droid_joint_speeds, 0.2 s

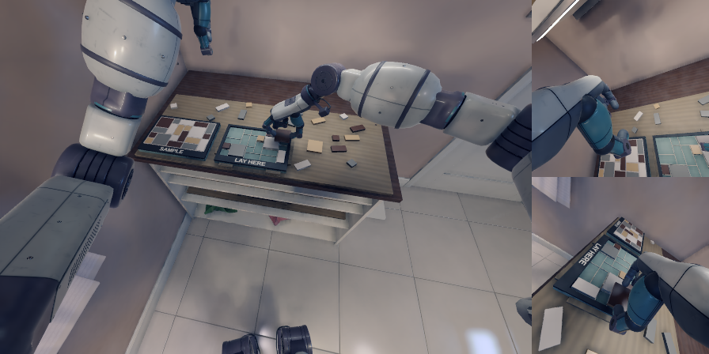R joints 91 50 -78 95 93 -52 -33, 733 -162 59, -2 0 -100, 36 93 -1, 30, tips 24 24 135, 24 93 138, 9 55 79. L joints 85 13 -32 95 23 -107 34, 838 48 336, 0 0 -100, -100 0 0, 33, tips 23 -22 138, 24 -95 140, 9 -54 93. Torso joints 451. Base. Camera 200 -11 615, 54 -9 -84, -16 -99 0

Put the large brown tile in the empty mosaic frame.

[0.08, -0.45, -0.05, -0.25, -0.21, -0.02, 0.25, 0.88, 0.000, 0.000, 0.000, 0.000, 0.000, 0.000, 0.000, 0.000, 0.000, -0.01, 0.00, 0.00, 0.00, 0.00, 0.01, 0.00, 0.72, 0.000, 0.000, 0.000, 0.000, 0.000, 0.000, 0.000, 0.000, 0.000, 0.005, 0.000, 0.000, 0.00]
